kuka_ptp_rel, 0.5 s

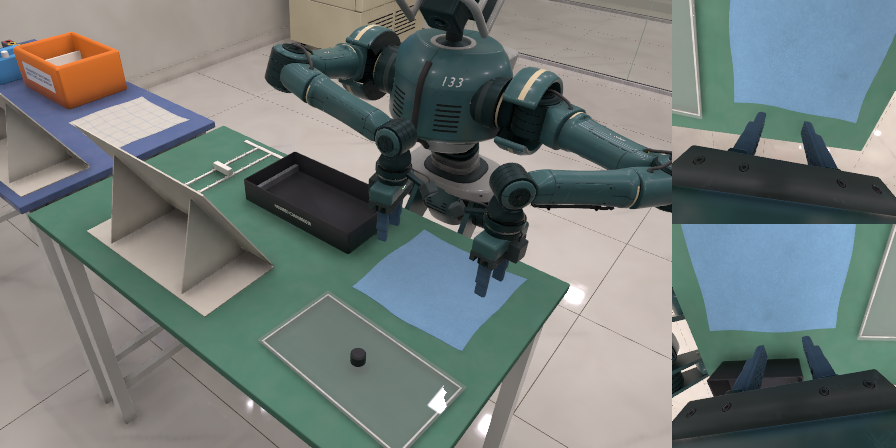R joints 105 -1 -100 91 -75 80 -11, 370 94 950, 0 0 -100, 98 18 0, 50. L joints 90 75 -85 120 -88 94 -50, 378 331 947, 1 1 -100, -100 7 -1, 50. Torso joints 356. Base. Camera 1141 601 1649, -61 -51 -60, -65 76 1

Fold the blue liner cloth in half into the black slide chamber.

R: PTP_REL {A1 -0.41, A2 -4.68, A3 -0.96, A4 -3.81, A5 0.29, A6 -1.15, A7 12.33}
L: PTP_REL {A1 -0.56, A2 -0.10, A3 -0.26, A4 0.01, A5 -0.53, A6 -0.61, A7 0.08}
